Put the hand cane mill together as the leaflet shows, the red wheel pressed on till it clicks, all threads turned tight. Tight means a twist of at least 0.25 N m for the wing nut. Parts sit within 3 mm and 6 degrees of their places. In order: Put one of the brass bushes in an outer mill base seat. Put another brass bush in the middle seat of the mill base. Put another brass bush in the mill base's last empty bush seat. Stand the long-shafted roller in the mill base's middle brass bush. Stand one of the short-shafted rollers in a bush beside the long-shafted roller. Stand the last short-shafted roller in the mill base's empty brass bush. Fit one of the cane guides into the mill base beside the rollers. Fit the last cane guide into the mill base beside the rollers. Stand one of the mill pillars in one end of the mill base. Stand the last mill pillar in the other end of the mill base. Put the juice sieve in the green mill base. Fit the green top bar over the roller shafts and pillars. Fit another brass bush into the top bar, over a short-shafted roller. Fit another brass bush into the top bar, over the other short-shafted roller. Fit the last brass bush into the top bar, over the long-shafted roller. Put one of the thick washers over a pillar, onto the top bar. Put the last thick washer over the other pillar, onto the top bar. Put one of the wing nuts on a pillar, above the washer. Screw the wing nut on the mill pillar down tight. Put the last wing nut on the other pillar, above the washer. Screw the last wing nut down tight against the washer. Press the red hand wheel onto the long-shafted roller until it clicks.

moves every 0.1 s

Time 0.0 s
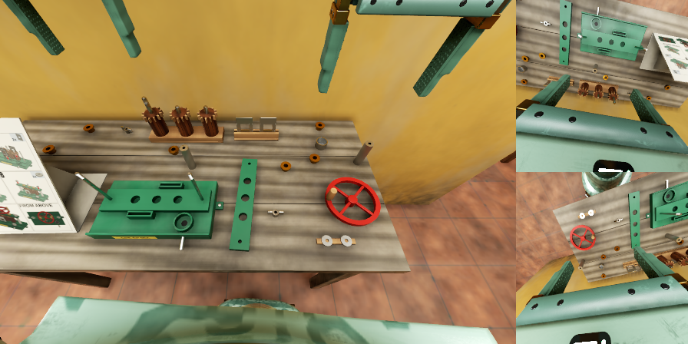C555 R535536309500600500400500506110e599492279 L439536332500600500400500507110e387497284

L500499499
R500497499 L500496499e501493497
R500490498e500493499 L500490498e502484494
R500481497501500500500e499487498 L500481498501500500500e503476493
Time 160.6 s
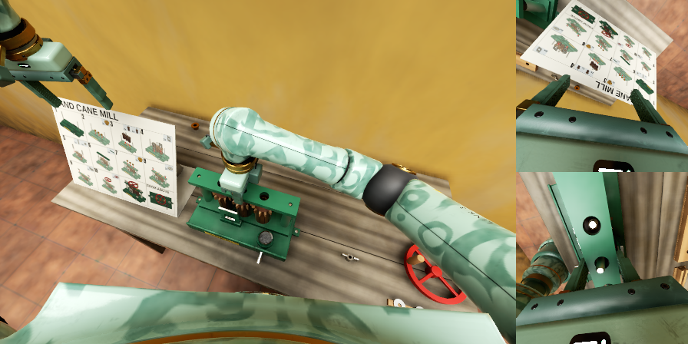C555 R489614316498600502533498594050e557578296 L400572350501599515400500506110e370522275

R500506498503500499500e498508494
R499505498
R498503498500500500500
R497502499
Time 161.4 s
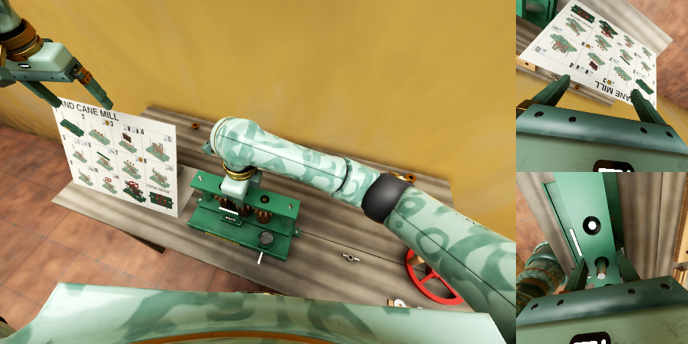C555 R490617316499600505533496594050e558581294 L400572350501599515400500506110e370522275

R501506499497500501500
R500507499
R500505499499500500500
R500502499
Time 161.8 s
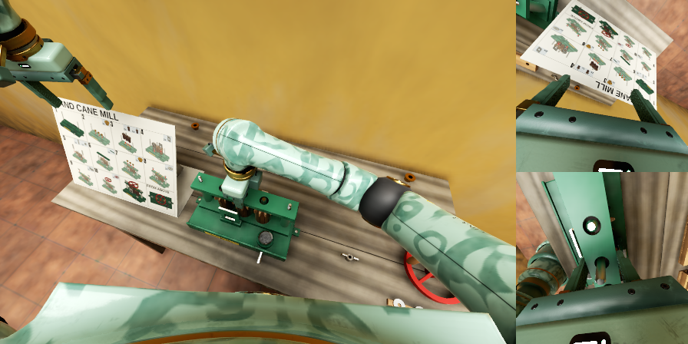C555 R489620317498600502533499594050e556582293 L400572350501599515400500506110e370522275

hold
hold
hold
R501504500
R501507500
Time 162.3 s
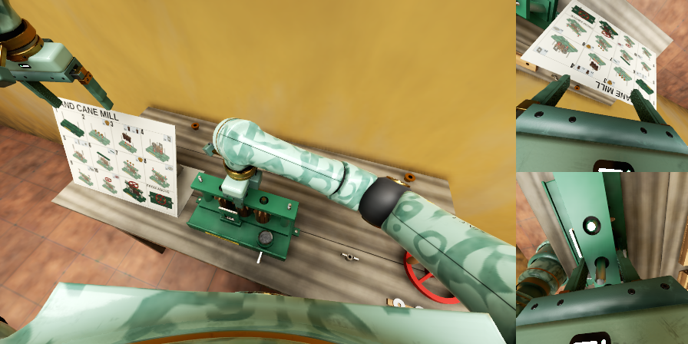C555 R489620317498600502533499594050e556582293 L400572350501599515400500506110e370522276

R501509500
R501511501
hold
R501512501
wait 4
R501515501500500500500
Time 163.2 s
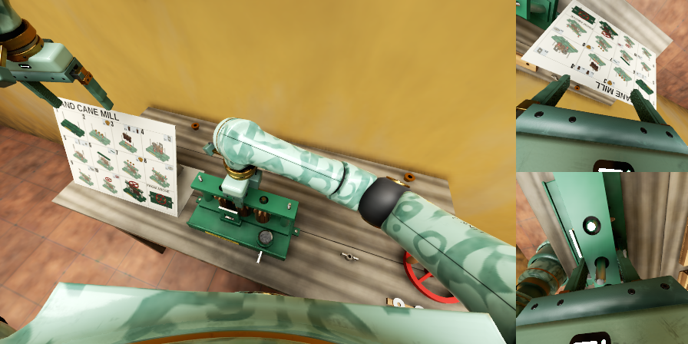C555 R489620317498600502533499594050e556582294 L400572350501599515400500506110e370522276

R501517501
R501518501
hold
hold
R499499502
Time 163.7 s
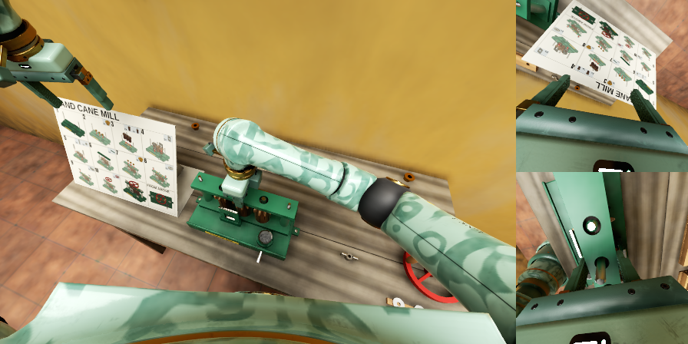C555 R489620318497600502533499594050e556583294 L400572350501599515400500506110e370522276

hold
hold
hold
hold
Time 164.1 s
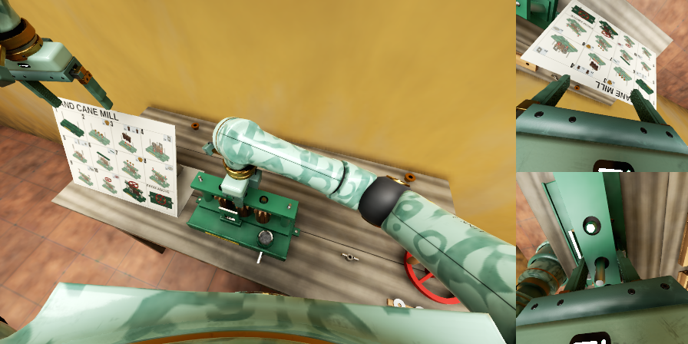C555 R489620317498600502533499594050e556582293 L400572350501599515400500506110e370522275

R500494500
R500488500
R500484500
R500482501
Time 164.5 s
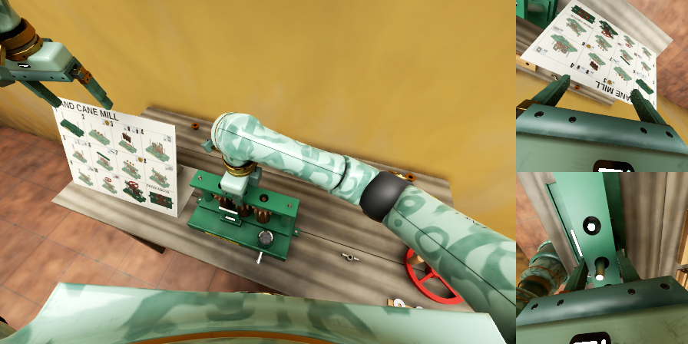C555 R489616317498600501533500594050e557579295 L400572350501599515400500506110e370522275

R500484501
R500488500
R500492500
R501495500
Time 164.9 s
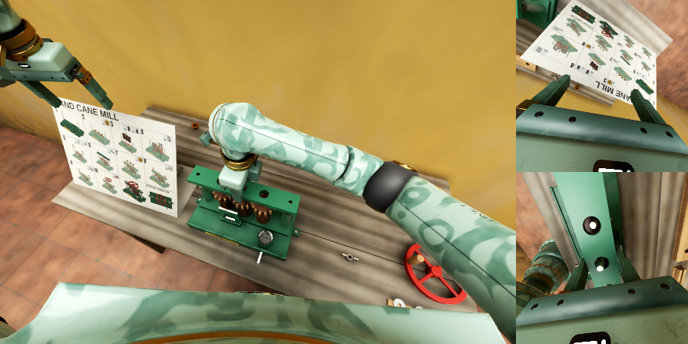C555 R489612317498600501533499594050e557576297 L400572350501599515400500506110e370522275

R501496500
hold
R500498500
hold
hold
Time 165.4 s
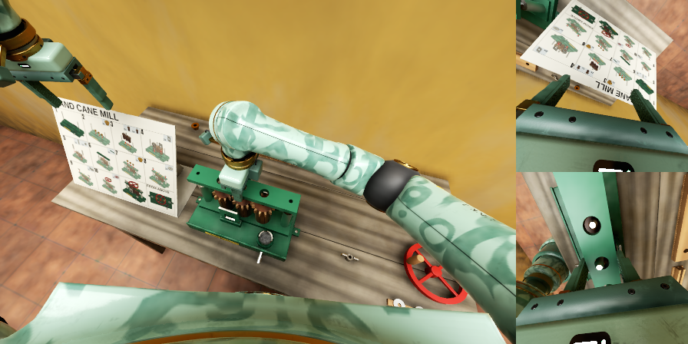C555 R489611317498600502533499594050e557576297 L400572350501599515400500506110e370522275

R500501498
R500504498
R500506498
R500505499
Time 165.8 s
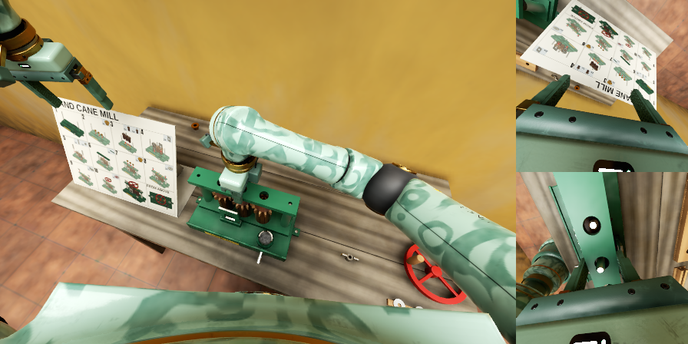C555 R489614317498600502533499594050e557577297 L400572350501599515400500506110e370522275

hold
R501499499
hold
hold
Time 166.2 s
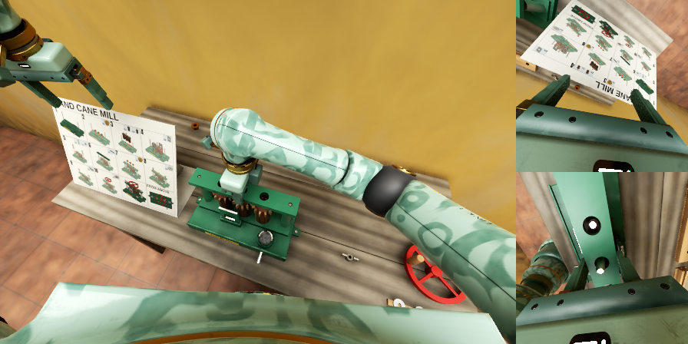C555 R489614317498600502533499594050e557578296 L400572350501599515400500506110e370522275

R499501499503500500500
R499504498505500500500e499509493
R499505497e499510493
R499505498e499506496
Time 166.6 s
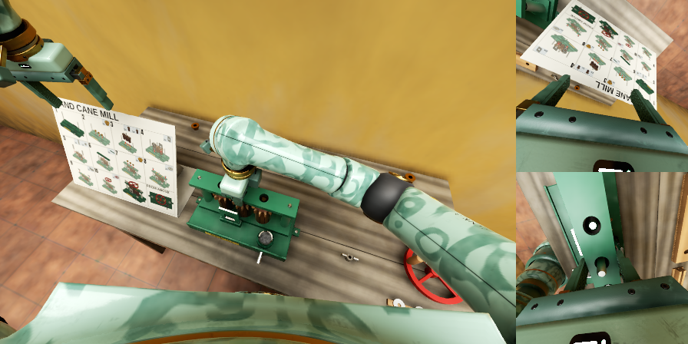C555 R489616317498600507533495594050e557581294 L400572350501599515400500506110e370522275

R498504498
R497501498
R501499497
R504499496
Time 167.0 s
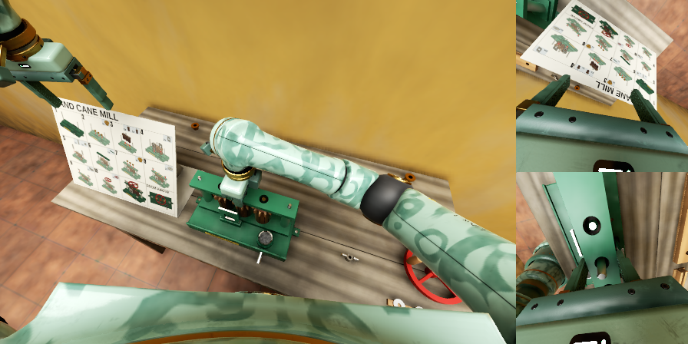C555 R489617316498600506533495594050e557581293 L400572350501599515400500506110e370522275

R503501497498500501500
R501503498497500501500
R500505499497500501500
R499507499
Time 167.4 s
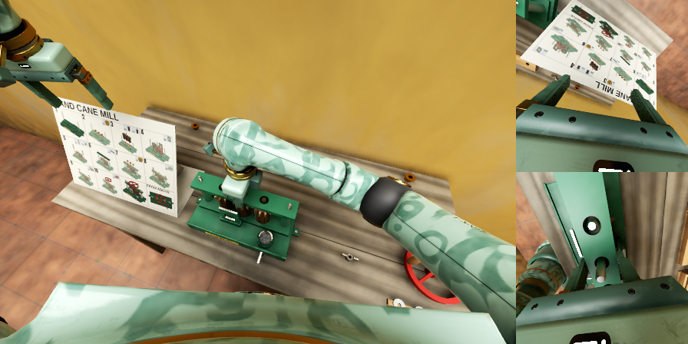C555 R489619317497600503533498594050e557582293 L400572350501599515400500506110e370522275

R499505500
R500503500
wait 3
L500500500
hold
hold
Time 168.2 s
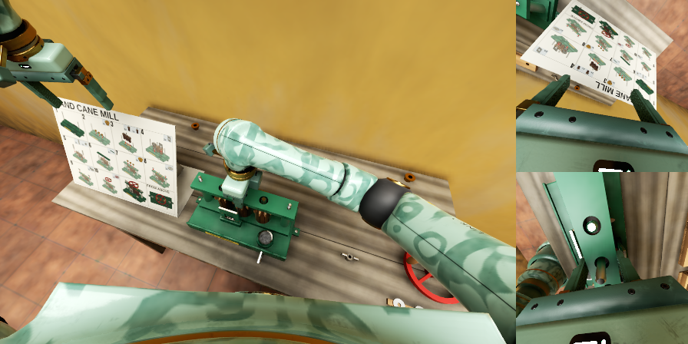C555 R489620317497600503533499594050e557583293 L400572350501599515400500506110e370522276

R500505500
R500508500
R501510500
R501511500
R501512500
